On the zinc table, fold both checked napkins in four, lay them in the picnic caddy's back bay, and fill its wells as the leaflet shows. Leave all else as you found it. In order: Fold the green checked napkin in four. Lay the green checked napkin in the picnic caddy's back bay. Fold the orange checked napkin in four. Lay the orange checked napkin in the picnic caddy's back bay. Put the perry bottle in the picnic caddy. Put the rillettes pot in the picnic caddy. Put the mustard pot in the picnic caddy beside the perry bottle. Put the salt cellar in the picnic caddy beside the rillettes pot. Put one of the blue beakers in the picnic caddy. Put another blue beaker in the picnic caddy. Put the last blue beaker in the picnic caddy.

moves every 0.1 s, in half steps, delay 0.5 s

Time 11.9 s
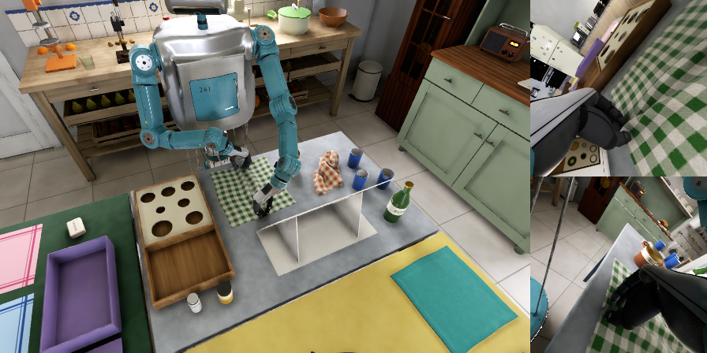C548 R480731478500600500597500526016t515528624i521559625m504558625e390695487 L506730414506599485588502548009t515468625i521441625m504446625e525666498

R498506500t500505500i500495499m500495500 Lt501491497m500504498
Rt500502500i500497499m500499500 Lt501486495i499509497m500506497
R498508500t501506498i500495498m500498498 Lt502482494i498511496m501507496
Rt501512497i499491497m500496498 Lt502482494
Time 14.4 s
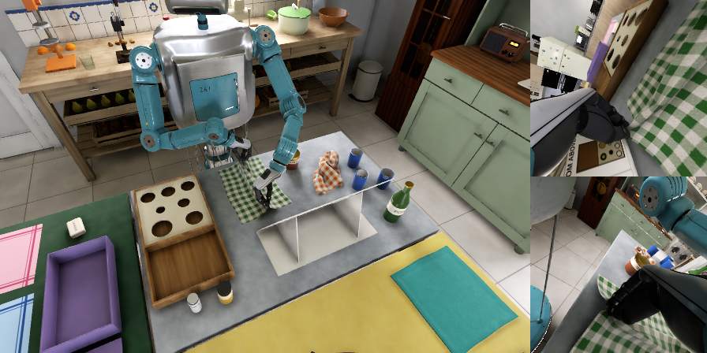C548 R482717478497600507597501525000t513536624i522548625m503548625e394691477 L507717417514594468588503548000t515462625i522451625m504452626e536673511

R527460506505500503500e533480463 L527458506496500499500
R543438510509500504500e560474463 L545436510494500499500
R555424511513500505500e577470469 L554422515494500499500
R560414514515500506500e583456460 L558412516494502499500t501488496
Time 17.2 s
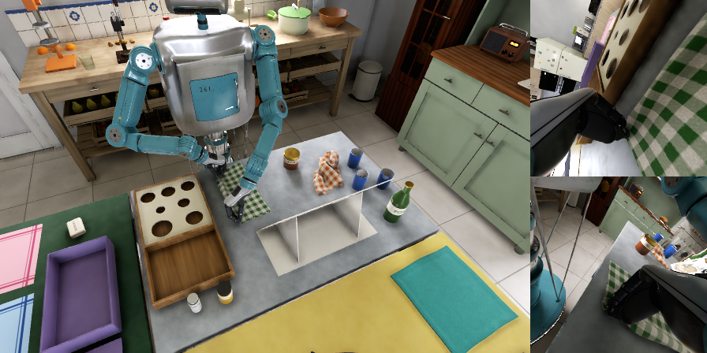C548 R455730467497600507597501525000t513536624i522548625m503548625e365682472 L481729405514593466588504547000t515461625i521449626m504452626e515668497

hold
hold
Rt503513496i498494497m501497498 Lt501491497i499504498m500502498
Rt502503498i499507501m501507500 Lt500500498i500493501m500493499
Rt502493500i500515501m500513500 Lt500509499i499486501m500485500
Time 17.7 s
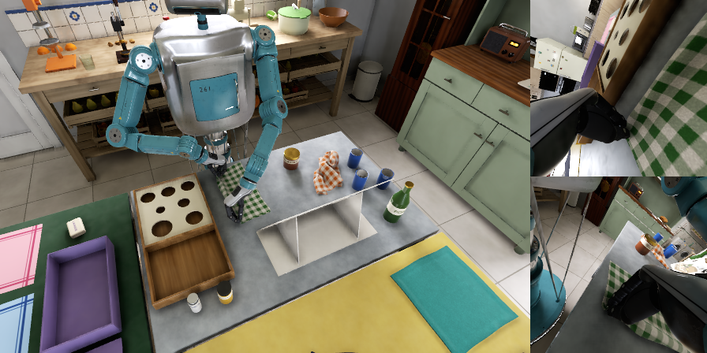C548 R455730467497600507597501525000t513536624i522548625m503548625e365683472 L481729405513593466588504547000t515462626i522450626m504452626e515668497

Rt502489500i500518501m501516500 Lt501512499i500482500m500481500
Rt501488501i500515500m500512500 Li500486499
Rm500509500 Li500492499
Rt500498500 Lt500502500
Ri500501500
hold
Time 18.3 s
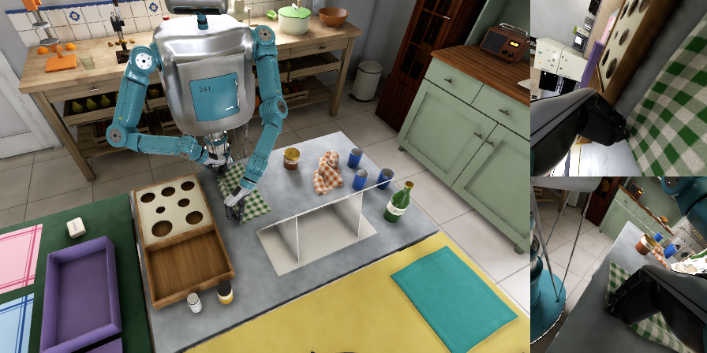C548 R455730467497600507597501525002t515537623i521554625m504554625e365683472 L481729405513593466588504547003t515463624i521446627m504446625e515668497

hold
hold
hold
R500476500t500494500i500506500m500506500 L500478498t500505500i500495500m500495500
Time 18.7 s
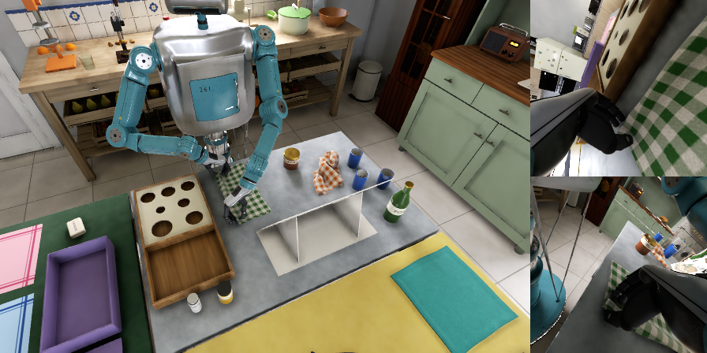C548 R455730467497600507597501525027t516525624i521568625m504567625e365683472 L481729405513593466588504547027t516474624i521432626m504432625e515668497

R500450498500502500500t500492500i500507500m500508500 L504452501500498500500t500508500i500493500m500492500e535488500
R503430486498510500500 L511434515503490503500e559492510
R508426475498520500500 L519432531507480506500e564502523
R511444463498528500500 L527448541508472510500
R512466458498534500500 L532468549508466510500
R513482454498536501500 L535482551510464511500
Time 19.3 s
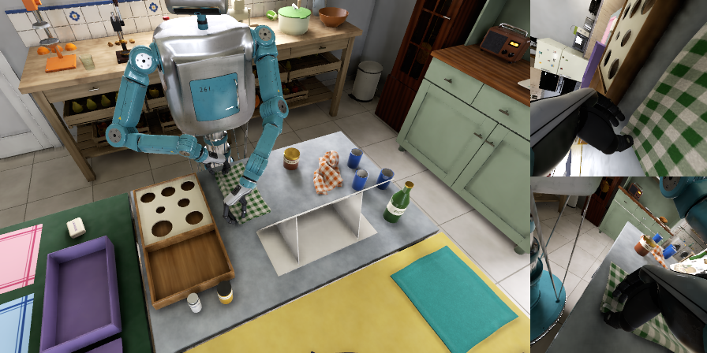C548 R455725466497600507597501524037t515521624i521573626m504573625e365682470 L481724405514593466588504548036t515478624i521428626m504428625e518667497

R513486454496536501500 L535486551509464512500e528530548
R513486454496536501500 L534488549509464512500e520530546
R512486456496536499500 L534488549510466511500e519524543
R512486456496536499500 L534486549510466511500
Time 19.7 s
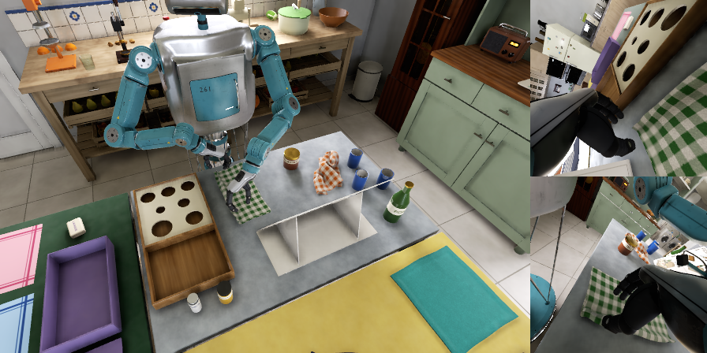C548 R457714461498600506600501509043t515518624i521575626m504576625e365680468 L485714412514595472579506561043t515482624i521425626m504424625e528668502

R512488456496534501500 L536486549510464511500
R512488456496534501500 L535488551512464511500
R512486456496536499500 L535488551512464511500
R512486456496536499500 L533488551510466511500
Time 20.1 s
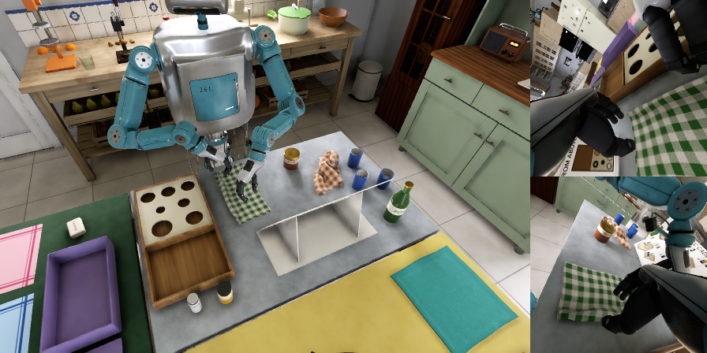C548 R460710450500600504598501479043t515518624i521575626m504576625e369682467 L493710425511598483558507581043t515482624i521425626m504424625e536676514

R512488458498534501500 L532488547508468510500
R510490465498526501500 L528490539508474508500
R508492475498518500500 L520492527507480506500
R503496486498510500500 L509496514
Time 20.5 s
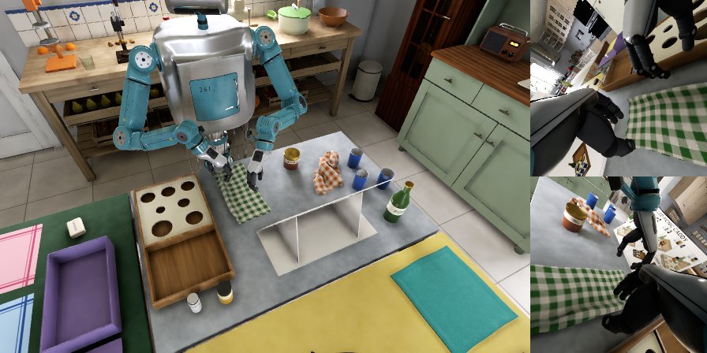C548 R462708441500600502591501458043t515518624i521575626m504576625e373683467 L500708435507599492537505593043t515482624i521425626m504424625e539678521

hold
hold
R500500500 L500500500500500500500
hold
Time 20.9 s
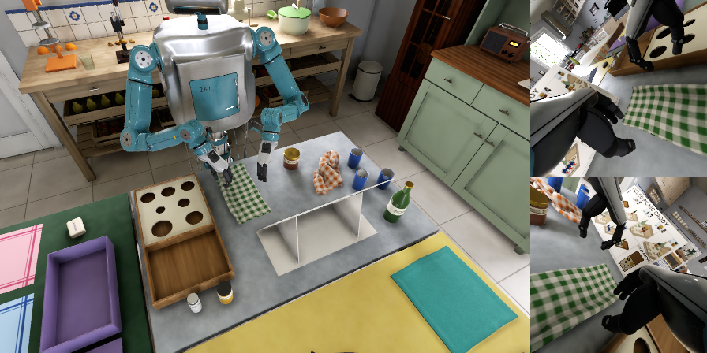C548 R465705433500600500579500438043t515518624i521575626m504576625e381684466 L506705445501600499514501599043t515482624i521425626m504424625e542681530

R501510502 L491508502500498500500
R506528508500502500500 L475526502500494500500
R513550515 L452546503500490500500
R515570522500502500500 L435562505500488500500
R515576522 L431570506500488500500
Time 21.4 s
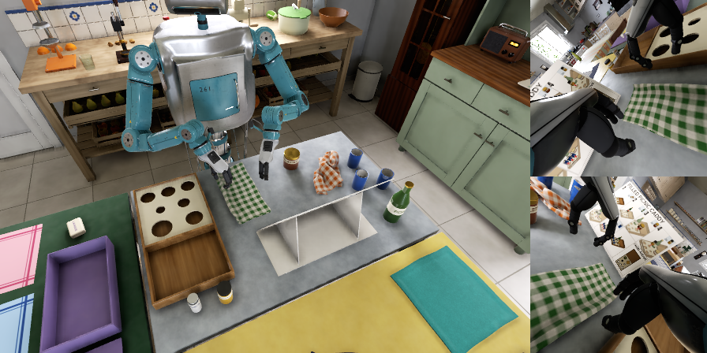C548 R465705432500600500578500437043t515518624i521575626m504576625e381684466 L506705445500600499513501599043t515482624i521425626m504424625e542681530

R512574517500502500500 L441574505500488500500
R506562508 L462568503500492500500
R503550503 L483558502
R502532500 L496538501
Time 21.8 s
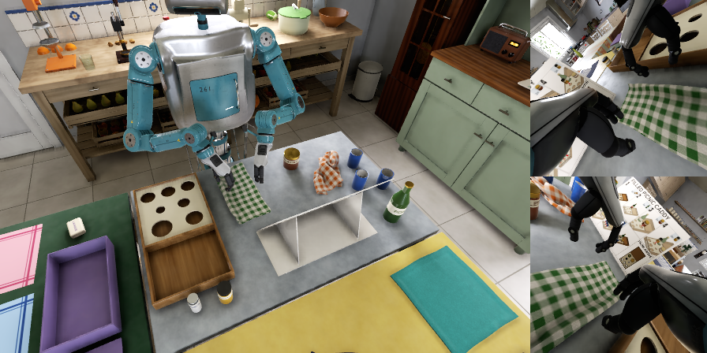C548 R466713434500600500577500436043t515518624i521575626m504576625e381686469 L500712446500600499508500600043t515482624i521425626m504424625e538684530

R500514500 L500516500
L500504500
hold
hold
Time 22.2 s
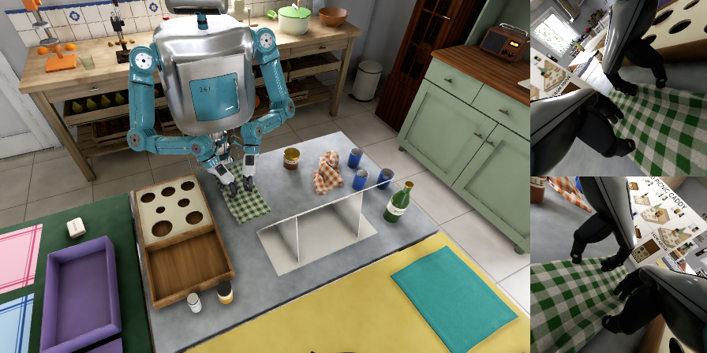C548 R468727437500600500576500435043t515518624i521575626m504576625e382689475 L489727447500600500501500600043t515482624i521425626m504424625e527690533

hold
R500504500 L500504500
R500506500 L500506500
R500508500 L500508500
R500508500 Li500499500
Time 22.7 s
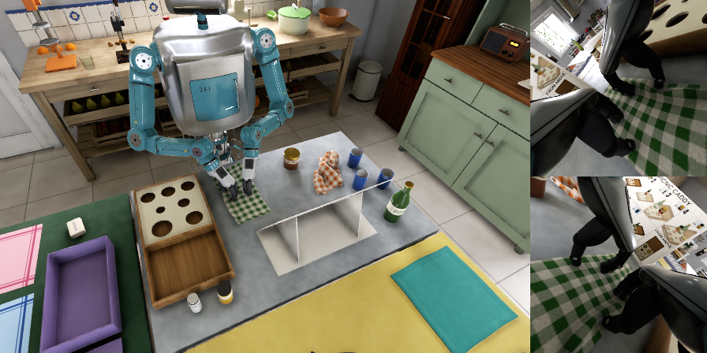C548 R469730437500600500576500435043t515518624i521575626m504576625e382690476 L489730447500600500501500600043t515482624i521425626m504424625e526690534

Lt500499500m501500500
hold
Ri500501500
Rt499501501
hold
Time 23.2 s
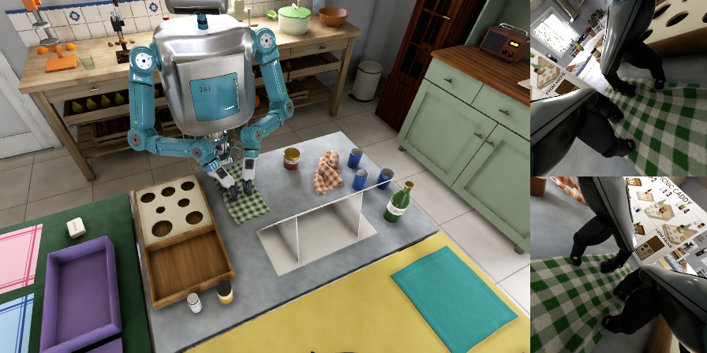C548 R469731437500600500576500435043t516518624i521575625m504576625e382690476 L489730447500600499501501600043t515483624i521425626m504424625e526690534

Rt500505500i500495500m500496500 Lt500495500i500505500m500505500
Rt500506500i500495500
Ri500495500m500496501 Lt500495500i500505500m500505500
R498508500t500505500i500495500m500496500 Lt500495500i500506500m500505500
Rt500505500i500495500m500495500 Li500506500m500505500
Rt500505500i500495500m500495500 Lt501496500i500506500m499505500
Rt500505500i500494500m500495500 Lt501495500i500507500m499505500
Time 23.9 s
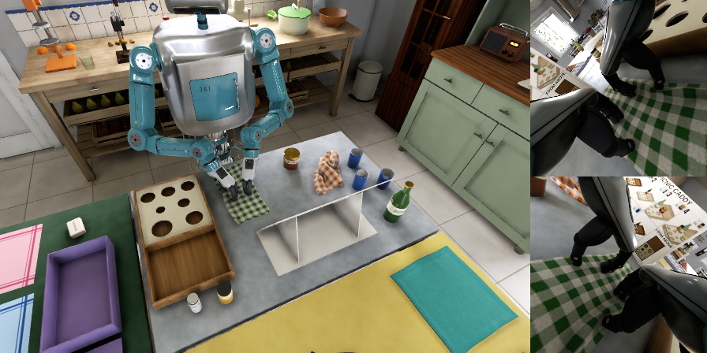C548 R469731437500600500576500435038t515520625i521573625m504573625e382690476 L489730447500600500501500600038t515480624i521427626m505428625e526690534

Rt500505500i500494500m500495500 Li500507500m500505500
Rt500505500i499493500m500495500 Lt500495500i499508499m500505500
Rt501505500i499492499m500495500 L503510503t500495500i499509499m500505500
Rt501505500i499492499m500495500 Lt500495500i499504499m500505500
